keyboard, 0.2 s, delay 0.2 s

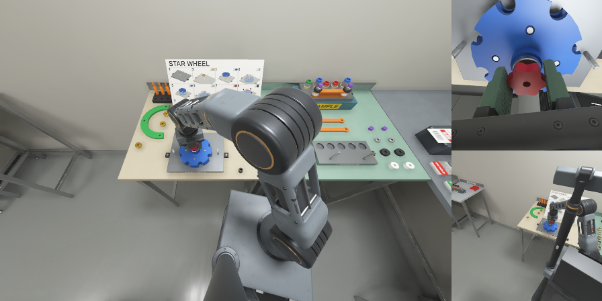R -134 547 340, 0 100 0, 96 0 27, 41. Base. Head 12 60. Camera 638, 0 87 50, 100 0 0

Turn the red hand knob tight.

> e25 x10
